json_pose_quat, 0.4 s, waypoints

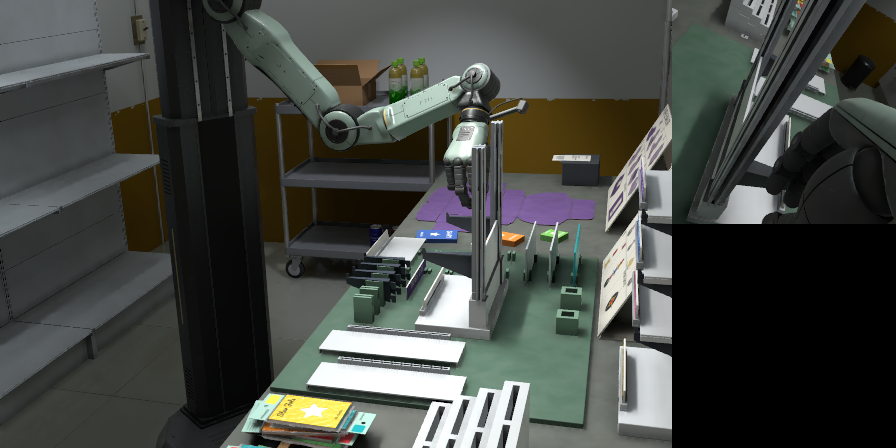R 657 245 201, 10 8 -99, 35 -93 -4, 15, tips 19 39 148, 30 73 150, 8 73 150, -13 49 80. Base. Camera 1916 -996 705, -79 54 -30, 58 81 -5
{"arm": {"position": [0.657, 0.245, 0.201], "rotation": [0.030, -0.982, -0.178, -0.057], "gripper": 0.015, "thumb": [0.019, 0.039, 0.148], "index": [0.030, 0.073, 0.150], "middle": [0.008, 0.073, 0.150], "ring": [-0.013, 0.049, 0.080]}, "base": [0.000, 0.000, 0.000]}

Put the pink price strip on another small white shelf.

{"arm": {"position": [0.653, 0.296, 0.166], "rotation": [0.060, -0.997, -0.003, -0.047], "middle": [0.008, 0.073, 0.149], "ring": [-0.013, 0.049, 0.079]}, "base": [0.000, 0.000, 0.001]}
